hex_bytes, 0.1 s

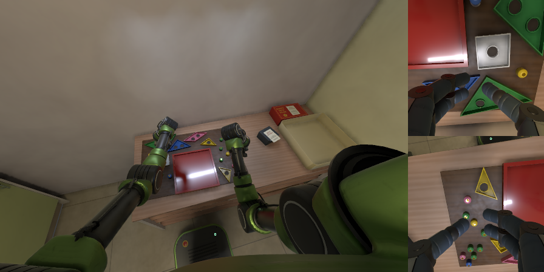R 193 747 426, -1 100 1, -98 -1 -20, 18, tips 0 -18 145, 12 18 146, -12 18 146. L -263 826 527, -1 100 4, -100 -1 -6, 16, tips 0 17 146, 12 -17 147, -12 -17 147. Base. Camera 1013, 0 80 60, 100 0 0

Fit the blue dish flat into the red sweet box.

80F7F58028078077D1EA680083D7DF8007E07EE8007E07EE78A7C57E37FF7F89A3F198007B37DF80083C7EE80083C7EE800800800
